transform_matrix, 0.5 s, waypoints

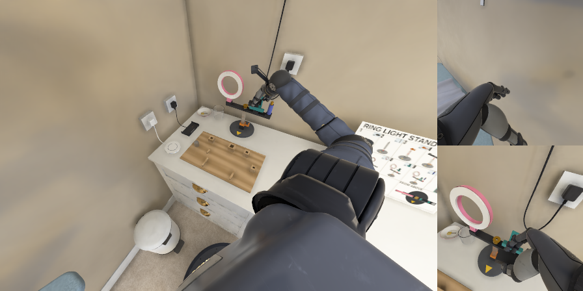R 467 -620 284, 37 15 -92, 38 -92 0, 21, tips 15 28 124, 24 63 126, 6 65 125, -10 43 56, -22 42 50. L 427 500 429, 76 -21 -61, -26 -96 0, 96, tips 15 12 123, 21 -106 124, 4 -106 125, -13 -107 122, -28 -104 102. Base. Head -42 49. Camera 108 -52 703, 48 -43 -76, -67 -74 0
right matrix: 0.848 0.382 0.367 0.467 0.351 -0.924 0.150 -0.620 0.397 0.002 -0.918 0.284; gripper: 0.021; thumb: 0.015 0.028 0.124; index: 0.024 0.063 0.126; middle: 0.006 0.065 0.125; ring: -0.010 0.043 0.056; little: -0.022 0.042 0.050
left matrix: 0.593 -0.263 0.761 0.427 -0.162 -0.965 -0.207 0.500 0.789 0.000 -0.615 0.429; gripper: 0.096; thumb: 0.015 0.012 0.123; index: 0.021 -0.106 0.124; middle: 0.004 -0.106 0.125; ring: -0.013 -0.107 0.122; little: -0.028 -0.104 0.102
base: 0.000 0.000 0.000
head: -0.732 0.863

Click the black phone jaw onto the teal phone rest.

right matrix: 0.884 0.262 0.388 0.490 0.241 -0.965 0.103 -0.699 0.402 0.003 -0.916 0.312; gripper: 0.006; thumb: 0.018 0.052 0.116; index: 0.021 0.050 0.122; middle: 0.005 0.056 0.121; little: -0.022 0.042 0.051
left matrix: 0.594 -0.263 0.760 0.428 -0.166 -0.965 -0.204 0.501 0.787 -0.005 -0.617 0.429
head: -0.728 0.861
